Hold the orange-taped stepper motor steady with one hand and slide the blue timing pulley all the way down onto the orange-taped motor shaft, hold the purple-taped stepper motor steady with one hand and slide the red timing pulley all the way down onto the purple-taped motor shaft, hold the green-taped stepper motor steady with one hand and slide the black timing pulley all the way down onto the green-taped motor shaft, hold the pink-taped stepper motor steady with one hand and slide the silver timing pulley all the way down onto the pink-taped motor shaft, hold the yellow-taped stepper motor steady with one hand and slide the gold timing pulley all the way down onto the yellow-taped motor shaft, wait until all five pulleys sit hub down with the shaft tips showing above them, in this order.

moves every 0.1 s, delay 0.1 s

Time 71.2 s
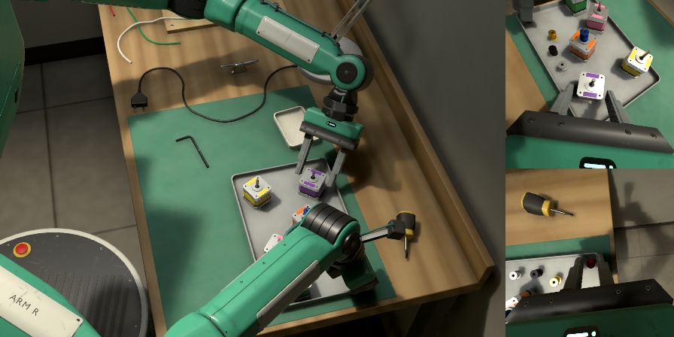C553 R559767392541590514531500405015e469706320 L537766444470575440410500544057e474716525

hold
hold
hold
hold
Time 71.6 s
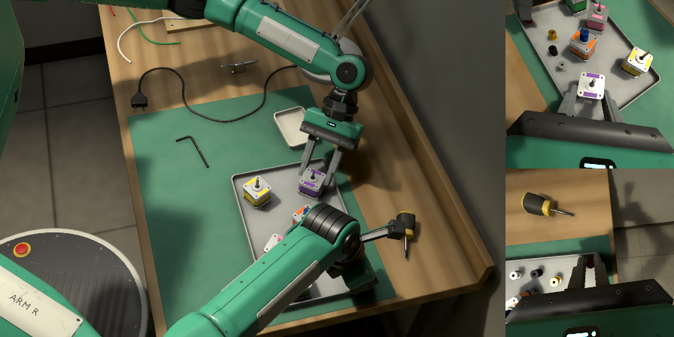C553 R559767392541590514531500405016e469706320 L537766444470575441410500544042e474716525

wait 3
R498499501
R497498503
R496498506
R495498508
R495499507
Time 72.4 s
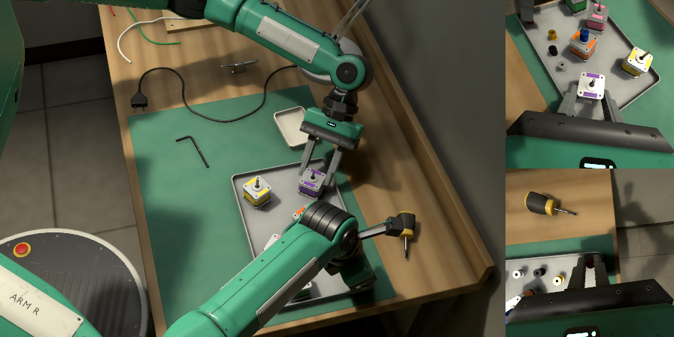C553 R558767394541590514531500405016e469706321 L537766444470575441410500544042e474716525

R497500504500501500510
hold
hold
hold
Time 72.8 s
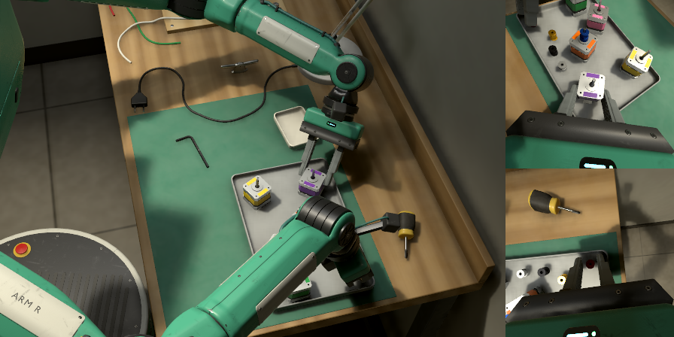C553 R557767395541590513531500405026e469707322 L537766444470575441410500544042e474716525

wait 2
R498502500
R497505500
R497505500
R498503500
R499502500
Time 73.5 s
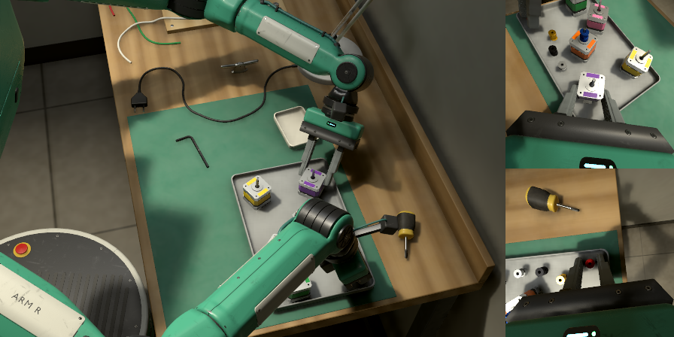C553 R557769395541590513531500405026e469708322 L537766444470575441410500544042e474716525

hold
hold
R498499501500499500485
hold
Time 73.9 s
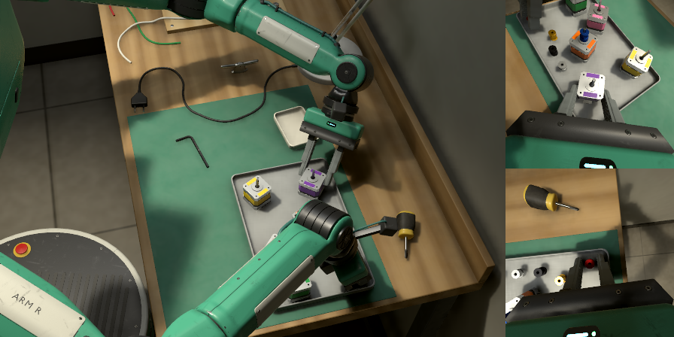C553 R557770395541590513531500405026e469708322 L537766444470575441410500544042e474716525

R499499500
hold
hold
R499498500500500500495
R499498500500500500504
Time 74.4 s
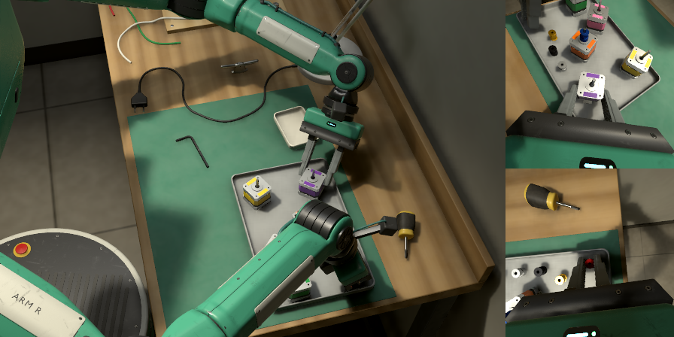C553 R557770395540590514531500405016e469708322 L537766444470575441410500544042e474716525

hold
hold
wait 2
R497493504
R495486510
